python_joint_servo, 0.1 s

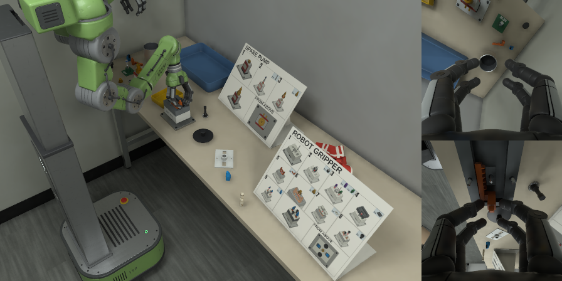R joints -26 -14 53 70 96 158 132, 431 -98 119, -2 -29 -96, 100 -2 -2, 22, tips 18 -19 146, 18 20 146, -18 17 147, -18 -17 147. L joints 31 21 77 18 113 156 22, 525 458 318, 0 -1 -100, -50 87 -1, 40, tips 18 28 146, 18 -28 147, -18 -28 146, -18 28 146. Torso joints 802. Base. Camera -256 -1252 1124, 43 60 -68, 81 -59 -1
right.servo_j([-0.448, -0.248, 0.927, 1.220, 1.668, 2.751, 2.308])
right.gripper.move(0.022)
right.move_thumb(0.018, -0.019, 0.146)
right.move_index(0.018, 0.020, 0.146)
right.move_middle(-0.018, 0.017, 0.147)
right.move_ring(-0.018, -0.017, 0.147)
left.servo_j([0.533, 0.369, 1.339, 0.314, 1.976, 2.727, 0.392])
left.gripper.move(0.040)
left.move_thumb(0.018, 0.028, 0.146)
left.move_index(0.018, -0.028, 0.147)
left.move_middle(-0.018, -0.028, 0.146)
left.move_ring(-0.018, 0.028, 0.146)
torso.move(0.802)
base.move(0.000, 0.000, 0.000)

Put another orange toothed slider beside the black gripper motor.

right.servo_j([-0.448, -0.272, 0.998, 1.185, 1.629, 2.792, 2.267])
right.gripper.move(0.021)
right.move_thumb(0.018, -0.018, 0.147)
right.move_index(0.018, 0.018, 0.147)
right.move_middle(-0.018, 0.018, 0.146)
right.move_ring(-0.018, -0.018, 0.147)
left.servo_j([0.534, 0.361, 1.339, 0.315, 1.992, 2.710, 0.354])
left.gripper.move(0.031)
left.move_thumb(0.018, 0.024, 0.146)
left.move_index(0.018, -0.023, 0.147)
left.move_middle(-0.018, -0.023, 0.147)
left.move_ring(-0.018, 0.023, 0.146)
